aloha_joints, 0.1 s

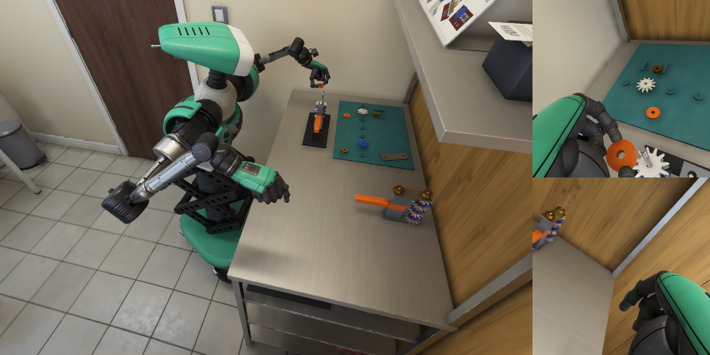R joints 141 113 -89 132 -95 74 -160, 414 -405 253, 31 1 -95, 95 0 31, 39, tips 15 10 125, 16 84 126, 7 44 74, -10 40 66, -21 39 59. L joints -20 71 60 138 63 -96 80, 421 390 175, 24 -22 -95, -65 -76 0, 17, tips 17 -22 107, 18 -63 108, 6 -45 65, -10 -43 58, -22 -41 52. Torso joints 170. Base. Camera 542 -860 815, -21 67 -71, 96 30 -1
[-0.347, 1.236, 1.051, 2.409, 1.104, -1.669, 1.401, 0.18, 0.017, -0.022, 0.107, 0.018, -0.063, 0.108, 0.006, -0.045, 0.065, -0.010, -0.043, 0.058, -0.022, -0.041, 0.052, 2.463, 1.972, -1.562, 2.307, -1.654, 1.299, -2.790, 0.41, 0.015, 0.010, 0.125, 0.016, 0.084, 0.126, 0.007, 0.044, 0.074, -0.010, 0.040, 0.066, -0.021, 0.039, 0.059, 0.170, 0.000, 0.000, 0.000]

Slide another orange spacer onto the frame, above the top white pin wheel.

[-0.347, 1.241, 1.051, 2.406, 1.105, -1.670, 1.403, 0.15, 0.016, -0.022, 0.106, 0.019, -0.059, 0.106, 0.006, -0.044, 0.067, -0.010, -0.042, 0.060, -0.022, -0.040, 0.054, 2.463, 1.972, -1.562, 2.307, -1.654, 1.300, -2.790, 0.41, 0.015, 0.010, 0.125, 0.016, 0.084, 0.126, 0.007, 0.044, 0.074, -0.010, 0.040, 0.066, -0.021, 0.039, 0.059, 0.170, 0.000, 0.000, 0.000]
